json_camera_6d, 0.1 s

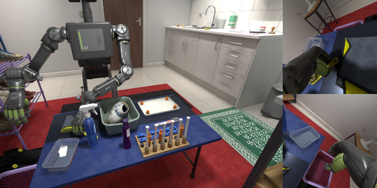R -568 119 714, 0 88 47, 31 45 -84, 36, tips 15 21 124, 21 72 125, 4 73 125, -12 73 122, -27 75 109. L -373 227 883, 0 89 46, 53 -39 75, 16, tips 17 -31 124, 19 -64 127, 3 -61 126, -12 -58 121, -27 -56 109. Base. Camera 631, 0 -88 -47
{"right": {"position": [-0.568, 0.119, 0.714], "rotation": [0.952, -0.148, 0.268, 0.306, 0.446, -0.841], "gripper": 0.036, "thumb": [0.015, 0.021, 0.124], "index": [0.021, 0.072, 0.125], "middle": [0.004, 0.073, 0.125], "ring": [-0.012, 0.073, 0.122], "little": [-0.027, 0.075, 0.109]}, "left": {"position": [-0.373, 0.227, 0.883], "rotation": [-0.850, -0.238, 0.469, 0.526, -0.393, 0.754], "gripper": 0.016, "thumb": [0.017, -0.031, 0.124], "index": [0.019, -0.064, 0.127], "middle": [0.003, -0.061, 0.126], "ring": [-0.012, -0.058, 0.121], "little": [-0.027, -0.056, 0.109]}, "base": [0.000, 0.000, 0.000]}

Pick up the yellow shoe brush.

{"right": {"position": [-0.568, 0.119, 0.714], "rotation": [0.952, -0.148, 0.268, 0.306, 0.445, -0.842], "gripper": 0.036, "thumb": [0.015, 0.022, 0.124], "index": [0.021, 0.072, 0.125], "middle": [0.004, 0.073, 0.125], "ring": [-0.012, 0.072, 0.122], "little": [-0.027, 0.075, 0.109]}, "left": {"position": [-0.370, 0.214, 0.879], "rotation": [-0.850, -0.239, 0.469, 0.526, -0.392, 0.754], "gripper": 0.002, "thumb": [0.018, -0.062, 0.111], "index": [0.020, -0.042, 0.119], "middle": [0.004, -0.051, 0.122], "ring": [-0.012, -0.055, 0.120], "little": [-0.027, -0.056, 0.109]}, "base": [0.000, 0.000, 0.000]}
